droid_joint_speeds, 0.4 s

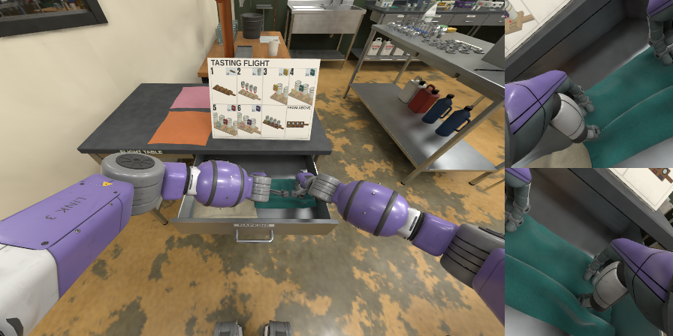R joints 60 43 -68 92 17 -52 64, 525 -191 737, 1 0 -100, 100 -1 1, 24, tips 16 28 124, 21 67 125, 4 66 125, -13 67 122. L joints 89 10 -110 77 25 -60 99, 526 -33 737, 2 0 -100, -100 1 -2, 24, tips 15 -28 125, 21 -66 125, 4 -67 125, -13 -67 122. Torso joints 450. Base. Head 0 50. Camera 155 0 1331, 64 0 -77, 0 -100 0

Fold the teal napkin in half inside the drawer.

[-0.03, 0.02, 0.00, 0.04, -0.03, -0.01, 0.03, 0.76, 0.000, 0.000, 0.000, 0.000, 0.000, 0.000, 0.000, 0.000, 0.000, 0.000, 0.000, 0.000, -0.01, 0.01, 0.00, 0.04, -0.01, -0.02, 0.01, 0.75, 0.000, 0.000, 0.000, 0.000, 0.000, 0.000, 0.000, 0.000, 0.000, 0.000, 0.000, 0.000, 0.000, 0.000, 0.000, 0.000, 0.00, 0.00]
